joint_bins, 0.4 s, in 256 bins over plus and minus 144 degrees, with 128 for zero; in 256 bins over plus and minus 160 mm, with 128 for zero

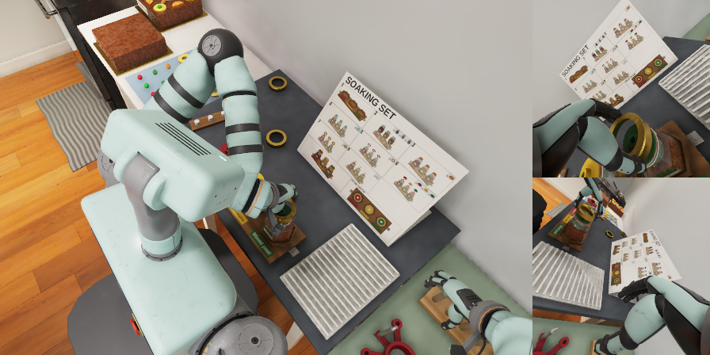R joints 86 109 -71 106 155 -74 -27, 442 -371 1053, 0 0 -100, 51 86 0, 67, tips 13 0 104, 20 79 106, 6 79 106. L joints 133 34 -93 134 115 -101 170, 337 2 998, 0 0 -100, -98 -19 0, 63, tips 13 -3 105, 20 -78 106, 5 -78 105. Torso joints 206. Base. Camera 65 -275 1745, 33 42 -84, 81 -59 2

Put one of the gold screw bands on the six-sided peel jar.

128 128 128 128 128 128 128 211 128 128 128 128 128 128 128 128 128 127 127 127 129 126 128 130 153 128 128 128 128 128 128 128 128 128 128 128 128 128
